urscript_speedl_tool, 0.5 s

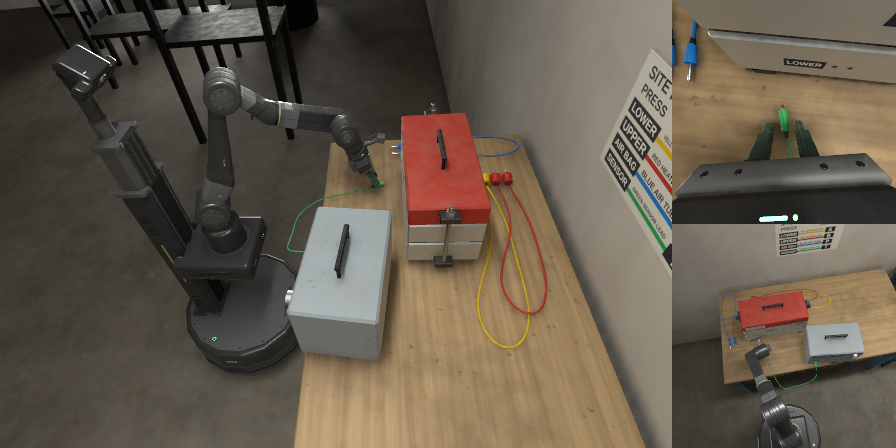R 39 911 1037, 38 92 5, 13 0 -99, 31. Base. Camera 1800, -8 73 68, 99 10 0

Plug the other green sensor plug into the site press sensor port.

speedl(in_tool([-0.012, 0.003, 0.041, 0.02, 0.00, -0.05]), a=5)
rq_move(184)
set_base([0.000, 0.000, 0.000])
